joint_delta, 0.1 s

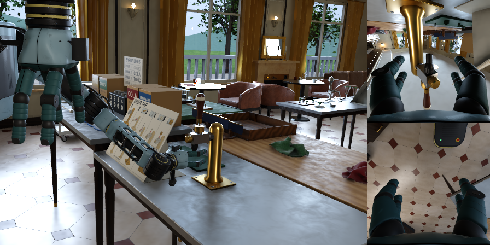R joints 122 75 -97 120 -71 106 137, 372 -300 419, 0 0 -100, 0 100 0, 112, tips 19 -66 131, 19 66 131, -19 66 131, -19 -66 131. L joints 37 37 -69 65 -28 -91 28, 555 471 141, 43 90 -7, -90 43 1, 96, tips 19 57 132, 19 -55 132, -19 -56 132, -19 57 132. Torso joints 811. Base. Camera 582 -811 544, -4 98 -22, 100 5 4

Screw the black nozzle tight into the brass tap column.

Ri500500500 L477487492568486420489516t500508499i500489499m500490499r500509499 B500500500
